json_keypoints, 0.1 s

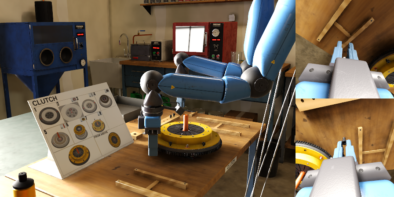R 401 -338 949, 1 -1 -100, -52 -86 0, 11. L 532 233 944, 0 0 -100, 0 -100 0, 17. Base. Camera 516 1194 1343, 3 -97 -23, -100 -3 -1
{"right": {"points": [400.1, -337.4, 1068.6, 408.7, -325.3, 948.6, 392.8, -351.5, 948.7]}, "left": {"points": [532.3, 233.3, 1063.7, 532.2, 214.5, 943.7, 532.1, 251.6, 943.7]}, "base": [0.0, 0.0, 0.000]}

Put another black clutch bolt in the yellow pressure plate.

{"right": {"points": [371.2, -282.6, 1069.8, 376.6, -274.1, 949.8, 366.3, -291.2, 949.8]}, "left": {"points": [532.4, 233.3, 1063.7, 532.3, 214.3, 943.8, 532.2, 251.4, 943.7]}, "base": [0.0, -0.1, 0.000]}
